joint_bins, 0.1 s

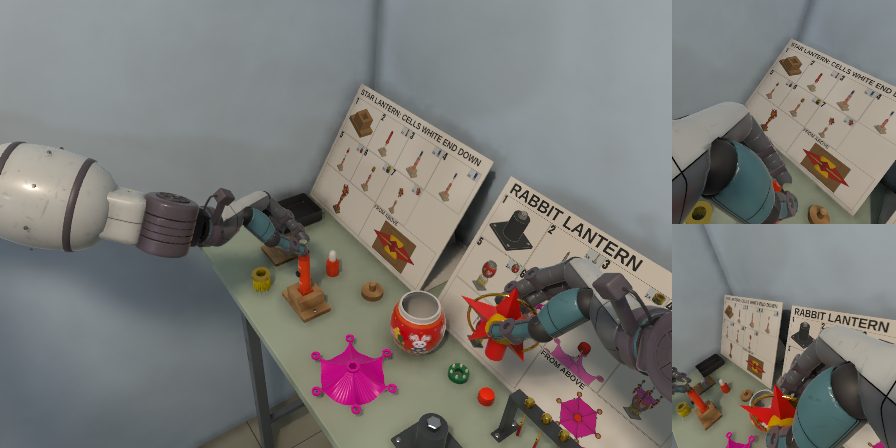R joints 37 61 -25 110 82 -47 39, 661 -254 272, -2 71 -71, 100 3 0, 28, tips 22 32 153, 30 80 155, 6 80 155. L joints 82 52 -98 105 7 -38 145, 768 132 156, 37 -67 -64, -88 -48 0, 0, tips 21 -43 153, 25 -72 155, 8 -54 86. Torso joints 545. Base. Camera 156 -290 770, 69 39 -61, 49 -87 0

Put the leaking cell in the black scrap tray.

128 128 128 128 128 128 128 27 128 128 128 128 128 128 128 128 128 133 129 127 130 135 128 122 0 128 128 128 128 128 128 128 128 127 128 128 128 128
